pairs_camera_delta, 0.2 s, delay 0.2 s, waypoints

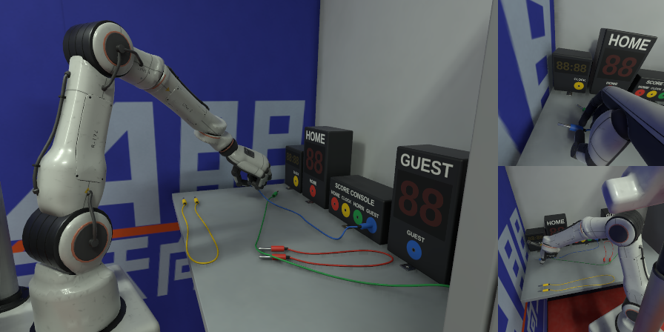R 12 75 1162, -1 79 62, 100 0 2, 0, tips 25 49 154, 26 79 156, 9 61 95, -14 57 85, -30 57 77. Base. Camera 363, 0 -98 -22

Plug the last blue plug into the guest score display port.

position x=+21 y=-33 z=-95 rotation rx=+0.0 ry=+13.7 rz=+4.5 grip=+1 thumb thumb_x=+0 thumb_y=+6 thumb_z=-2 index index_x=+1 index_y=-7 index_z=-3 middle middle_x=+0 middle_y=+2 middle_z=-5 ring ring_x=-1 ring_y=+1 ring_z=-4 little little_x=+0 little_y=+2 little_z=-4 | base forward=+0 left=+0 turn_left=+0.0
